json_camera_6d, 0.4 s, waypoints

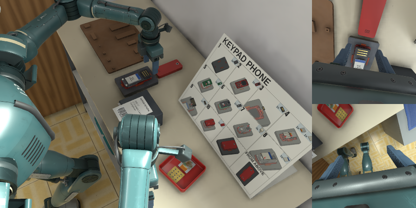R -30 174 646, 0 60 80, 21 78 -58, 110. L -21 -150 1079, -1 60 80, 48 70 -53, 62. Base. Camera 841, 0 -60 -80
{"right": {"position": [-0.030, 0.174, 0.646], "rotation": [0.977, -0.169, 0.130, 0.213, 0.783, -0.585], "gripper": 0.110}, "left": {"position": [-0.021, -0.150, 1.079], "rotation": [0.877, -0.381, 0.293, 0.480, 0.702, -0.525], "gripper": 0.062}, "base": [0.000, 0.000, 0.000]}

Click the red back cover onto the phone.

{"right": {"position": [-0.029, 0.174, 0.646], "rotation": [0.977, -0.168, 0.130, 0.213, 0.783, -0.584], "gripper": 0.110}, "left": {"position": [0.046, -0.173, 1.106], "rotation": [0.877, -0.385, 0.288, 0.481, 0.703, -0.523], "gripper": 0.062}, "base": [0.000, 0.000, 0.000]}
